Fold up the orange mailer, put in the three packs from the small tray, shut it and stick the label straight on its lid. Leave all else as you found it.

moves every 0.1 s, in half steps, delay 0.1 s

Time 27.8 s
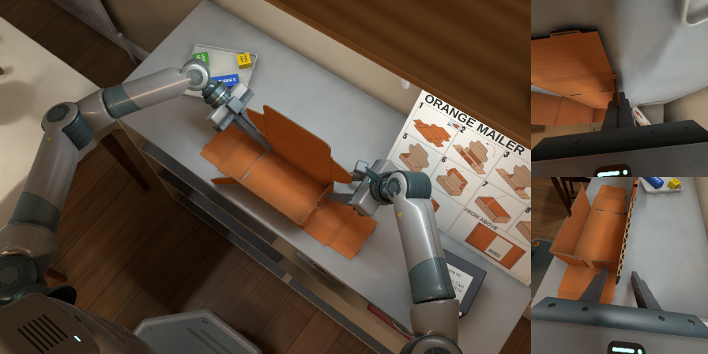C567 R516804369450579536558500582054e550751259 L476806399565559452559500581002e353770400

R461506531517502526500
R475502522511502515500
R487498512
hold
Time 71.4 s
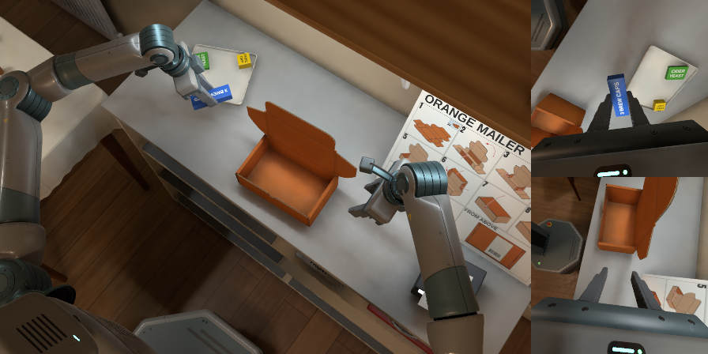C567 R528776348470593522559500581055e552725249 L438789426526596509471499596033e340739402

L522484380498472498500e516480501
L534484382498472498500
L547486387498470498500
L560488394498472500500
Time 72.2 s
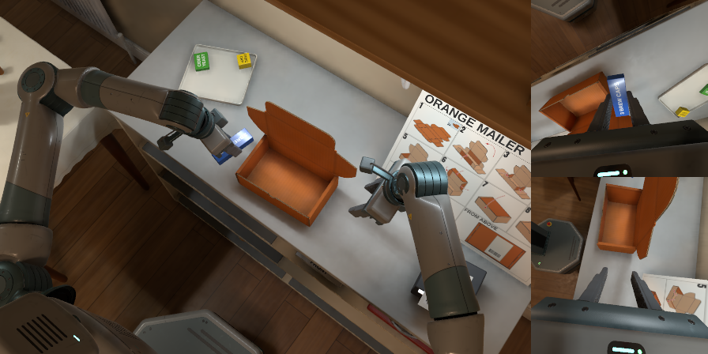C567 R528776348470593522559500581055e552725249 L456785388523596517439500579033e358733402

L596492430500476500500
L600492437500476500500
L604494441500478500500
L607498446498480500500
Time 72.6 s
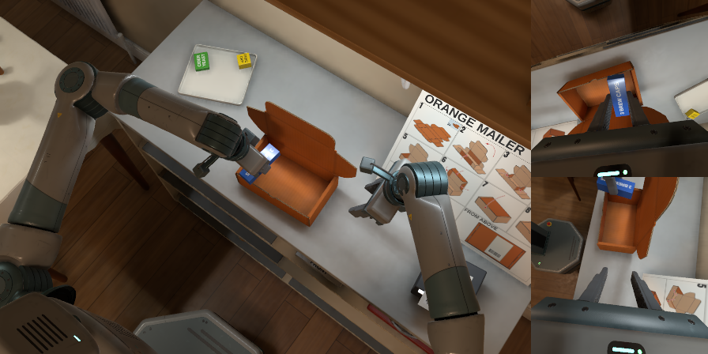C567 R528776348470593522559500581055e552725249 L473784375519596520428500569033e381729398

L604506451498482500500
L596524458498482500500e608508450
L584544468500484500500
L555574482
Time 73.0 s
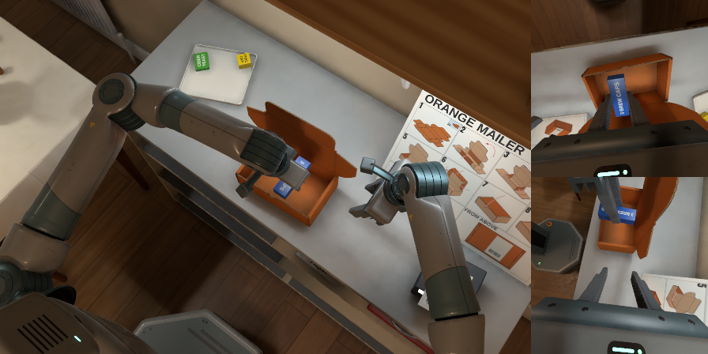C567 R529776348470593522559500581055e552725249 L492786367515597521420500560033e403728390

L526596495500496498500
L504594503
L498574502
L496548499
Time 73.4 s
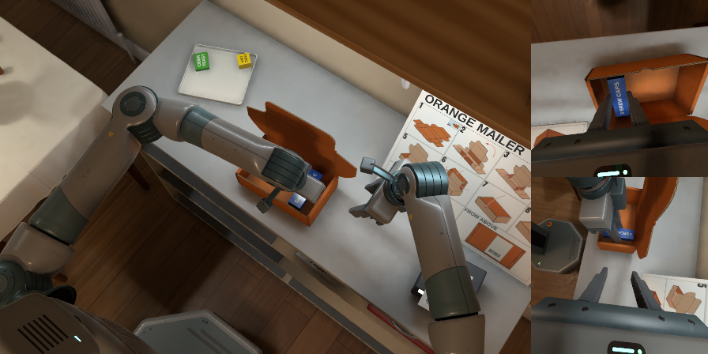C567 R528776348470593522559500581055e552725249 L497803366515597521418500557033e410739387

L496532497
L496516499
L496506501500498500511
hold
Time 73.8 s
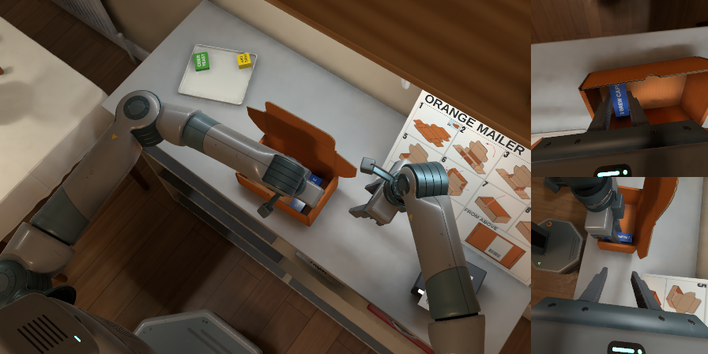C567 R529776348470593522559500581055e552725249 L497808366515596521418500557033e410742387

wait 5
L498498500
hold
L498498502
hold
hold
L493456493e498470500
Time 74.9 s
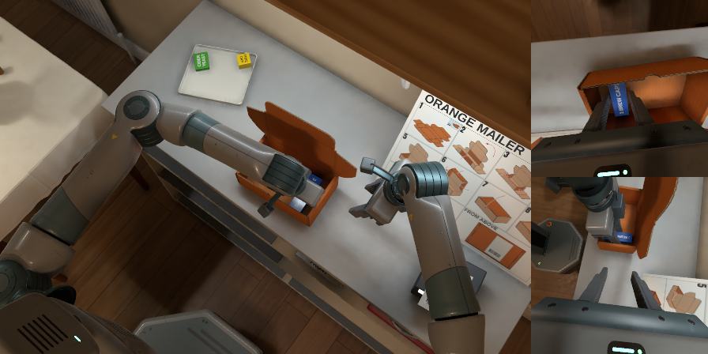C567 R528776348470593522559500581055e552725249 L497808366515597522418500557044e410742387

L486414487
L471388492500496500500
L454398503498492500500
L431428529498486500500
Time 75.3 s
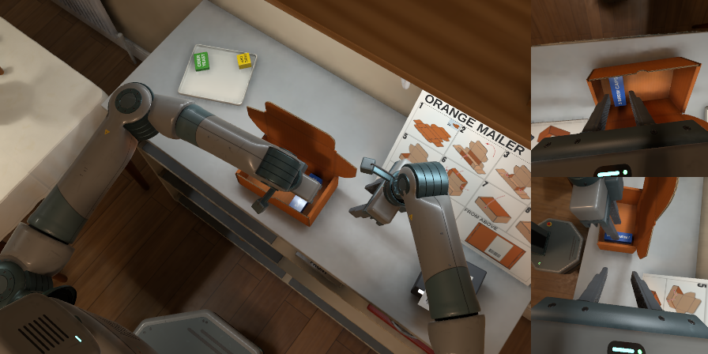C567 R528776348469593522559500581055e552725249 L493792365515596522416500555044e407732388

L411458549496484499500
L399482565498482500500e403492544
L398492573498482500500
L401498576498482500500
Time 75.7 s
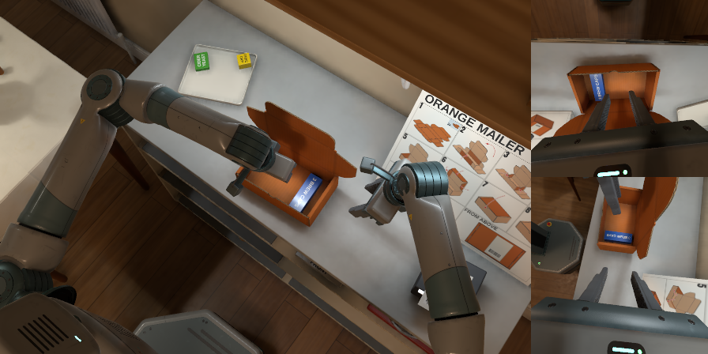C567 R528776348469593522559500581055e552725249 L479787374514597522412502547044e395730393

L404502581498482500500
L407504585500482500500
L411506588502482502504
L416506591502480502500e413506515
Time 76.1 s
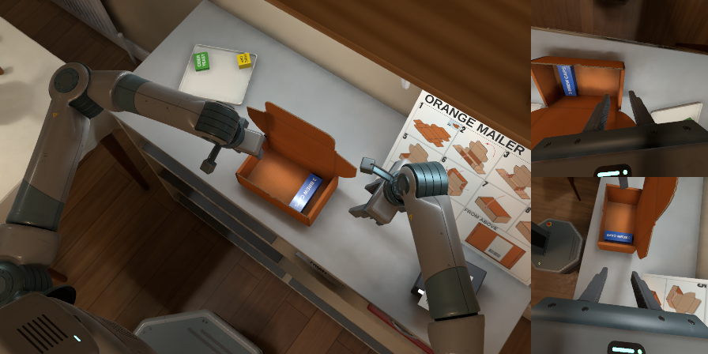C567 R528776348470593522559500581055e552725249 L461787391512597523407503536048e372732401

L420508594502480502500
L425506599502478500500
L429506600502480500500
L434506605502478500500
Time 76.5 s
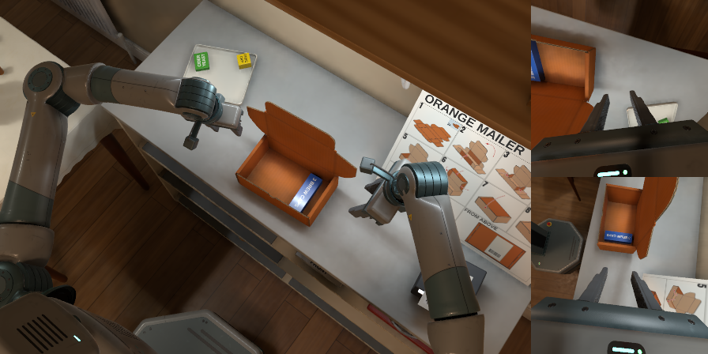C567 R528776348470593522559500581055e552725249 L447789408508597525403502523048e358733402

L439506608504478501500
L443506609504478503500e467502500
L447504612502478502500
L453502613502478500500
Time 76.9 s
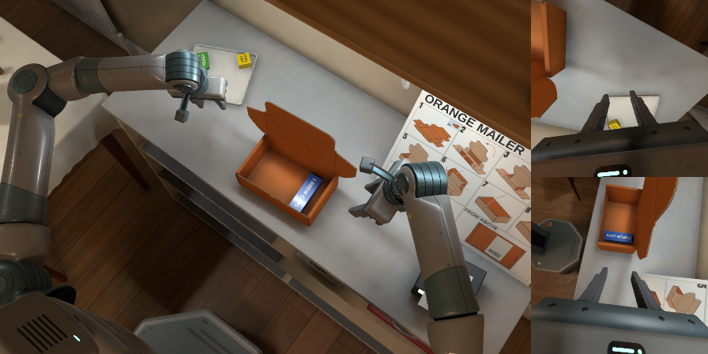C567 R528776348470593522559500581055e552725249 L438790426504596526401501512048e351734403

L456500616502478500500
L460502616502478500500
L464502617502478500500
L469510614500476500500e536504501
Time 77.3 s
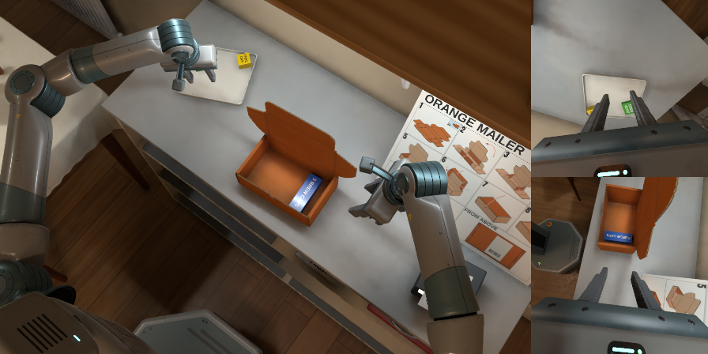C567 R528776348470593522559500581055e552725249 L430791447500597526400500498048e349735403

L474518607500478500500e547508501
L483516572502484500500e540508502
L493508533e524504501
L499498506
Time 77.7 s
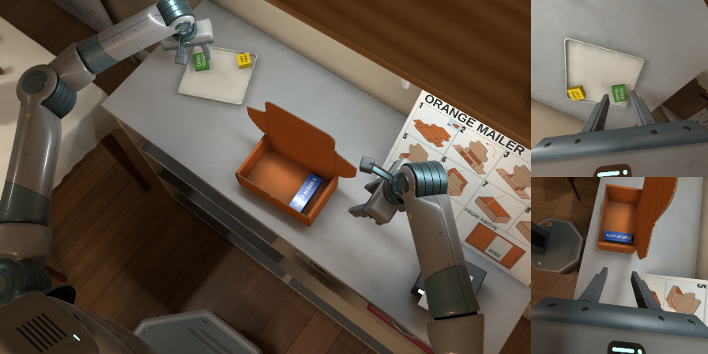C567 R528776349470593522559500581055e552725249 L426794464496597525401500486048e355736403

hold
hold
hold
hold
hold
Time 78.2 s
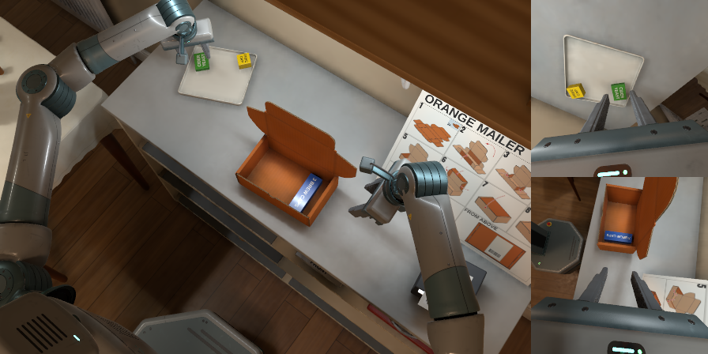C567 R528776348470593522559500581055e552725249 L426794464496597526401500485048e355736403

L503498496
hold
hold
hold
L500522498
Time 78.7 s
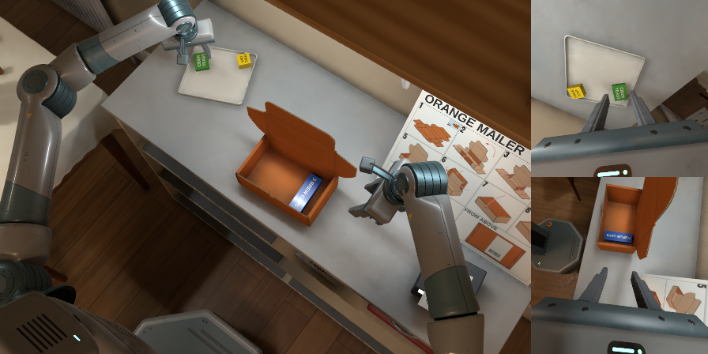C567 R528776348470593522559500581055e552725249 L426794464496597526401500486048e356736403

L500546498500502500500
L497566504
L496566509
L496550509
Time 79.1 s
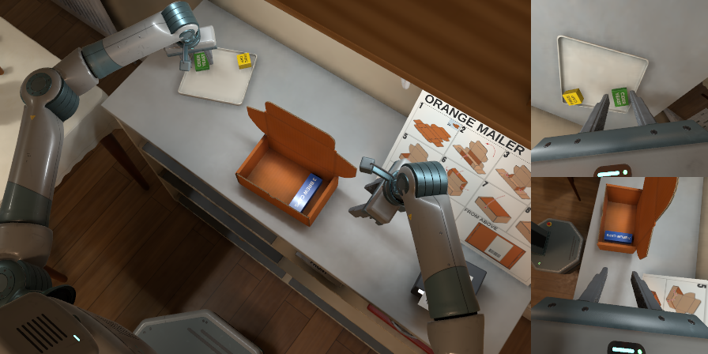C567 R528776348470593522559500581055e552725249 L426802465496597526401500486048e356739403

L499532506
L500514502
hold
hold
